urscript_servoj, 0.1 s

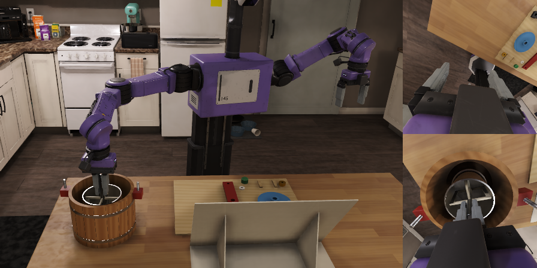R joints 84 75 95 59 56 108 -29, 485 -604 1028, 0 0 -100, 38 92 0, 13. L joints 151 48 45 96 -17 -115 71, 483 328 1223, 0 0 -100, 0 -100 0, 94. Torso joints 815. Base. Camera 1543 -710 1695, -84 35 -41, 37 93 3
servoj([1.4660, 1.3132, 1.6637, 1.0295, 0.9764, 1.8917, -0.5002]) # right
rq_move(219) # right
servoj([2.6334, 0.8366, 0.7802, 1.6733, -0.2930, -2.0065, 1.2407]) # left
rq_move(0) # left
set_torso([0.815])
set_base([0.000, 0.000, 0.0000])

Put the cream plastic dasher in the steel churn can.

servoj([1.4407, 1.3089, 1.6609, 1.0244, 1.0058, 1.8529, -0.4827]) # right
rq_move(255) # right
servoj([2.6337, 0.8376, 0.7803, 1.6746, -0.2937, -2.0059, 1.2404]) # left
set_base([0.000, 0.000, 0.0002])
